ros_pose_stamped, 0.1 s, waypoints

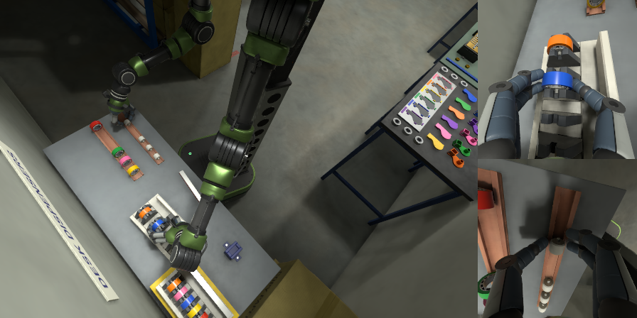R 472 -92 877, 0 0 -100, -81 -59 0, 27, tips 0 -23 145, 12 21 146, -12 21 147. L 470 419 912, 50 -57 -65, -86 -39 -32, 40, tips 0 29 145, 12 -28 146, -12 -28 146. Base. Camera 437 651 1916, -32 -34 -89, -90 40 17
right_pose: {position: {x: 0.4724, y: -0.0922, z: 0.8768}, orientation: {x: 0.892, y: -0.451, z: -0.001, w: 0.001}}
right_gripper: {position: 0.0274}
right_thumb: {thumb_x: 0.0000, thumb_y: -0.0230, thumb_z: 0.1454}
right_index: {index_x: 0.0115, index_y: 0.0214, index_z: 0.1464}
right_middle: {middle_x: -0.0115, middle_y: 0.0215, middle_z: 0.1465}
left_pose: {position: {x: 0.4698, y: 0.4188, z: 0.9120}, orientation: {x: 0.725, y: -0.546, z: 0.411, w: 0.087}}
left_gripper: {position: 0.0402}
left_thumb: {thumb_x: 0.0000, thumb_y: 0.0294, thumb_z: 0.1447}
left_index: {index_x: 0.0115, index_y: -0.0278, index_z: 0.1462}
left_middle: {middle_x: -0.0115, middle_y: -0.0279, middle_z: 0.1464}
base: {forward: 0.0000, left: 0.0000, turn_left: 0.000}

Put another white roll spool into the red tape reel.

right_pose: {position: {x: 0.4730, y: -0.0924, z: 0.8758}, orientation: {x: 0.894, y: -0.448, z: -0.001, w: 0.000}}
right_gripper: {position: 0.0179}
right_thumb: {thumb_x: 0.0000, thumb_y: -0.0186, thumb_z: 0.1454}
right_index: {index_x: 0.0115, index_y: 0.0175, index_z: 0.1464}
right_middle: {middle_x: -0.0115, middle_y: 0.0171, middle_z: 0.1465}
left_pose: {position: {x: 0.4697, y: 0.4192, z: 0.9122}, orientation: {x: 0.725, y: -0.546, z: 0.411, w: 0.087}}
left_gripper: {position: 0.0265}
left_thumb: {thumb_x: 0.0000, thumb_y: 0.0279, thumb_z: 0.1442}
left_index: {index_x: 0.0115, index_y: -0.0269, index_z: 0.1458}
left_middle: {middle_x: -0.0115, middle_y: -0.0269, middle_z: 0.1459}
base: {forward: 0.0000, left: -0.0002, turn_left: -0.001}
